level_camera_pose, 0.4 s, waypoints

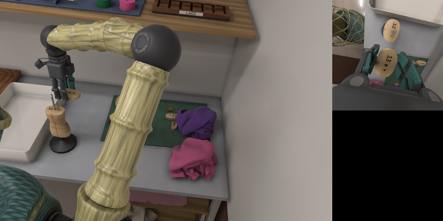R -345 725 879, 0 100 0, 18 0 98, 52. Base. Camera 1058, 5 67 74, 100 -8 0
R414681470500600500518500598052 B500500500

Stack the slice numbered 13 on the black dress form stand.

R395681473500600500517500599044
